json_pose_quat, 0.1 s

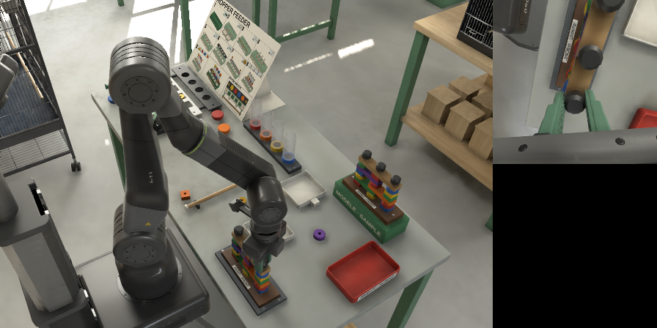R 294 -164 138, 0 0 -100, 92 38 0, 24. Base. Camera -89 -707 1143, 37 60 -71, 86 -51 1
{"arm": {"position": [0.294, -0.164, 0.138], "rotation": [0.001, -0.557, -0.831, -0.002], "gripper": 0.024}, "base": [0.000, 0.000, 0.000]}

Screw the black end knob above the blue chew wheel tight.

{"arm": {"position": [0.294, -0.164, 0.139], "rotation": [0.001, -0.637, -0.771, -0.002], "gripper": 0.000}}
